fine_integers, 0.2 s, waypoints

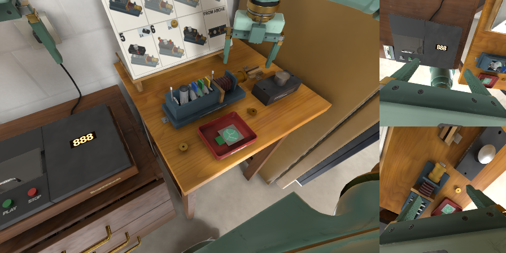R 510 -385 150, 1 -1 -100, -62 -79 0, 110. L 557 114 265, 0 0 -100, 0 -100 0, 110. Base. Camera 179 -33 454, 52 -26 -81, -45 -89 0
50982,-38472,14961,29632,-10227,142,11000,55663,11387,26492,-31416,2,18,11000,0,0,0

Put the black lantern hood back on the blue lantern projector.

49723,-43751,13897,27708,-14604,249,11000,55681,11412,26485,-31411,0,6,11000,8,0,-6
